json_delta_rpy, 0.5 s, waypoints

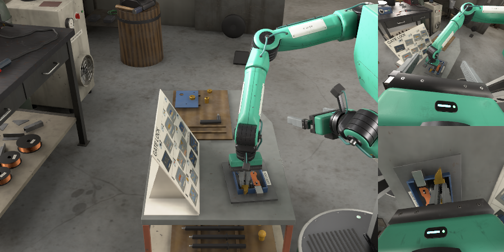R 606 71 41, -1 1 -100, 100 -7 -1, 7. L 497 284 449, 25 -89 -37, -97 -26 -4, 110. Base. Camera 996 1310 1152, -13 -82 -56, -99 16 -1

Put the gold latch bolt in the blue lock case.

{"right": {"position": {"x": -0.4, "y": 0.6, "z": -12.8}, "rotation": {"roll": -0.8, "pitch": 0.0, "yaw": 0.0}, "grip": 0.00}, "left": {"position": {"x": 0.3, "y": 0.7, "z": -0.2}}, "base": {"forward": 0.1, "left": -0.6, "turn_left": 0.1}}
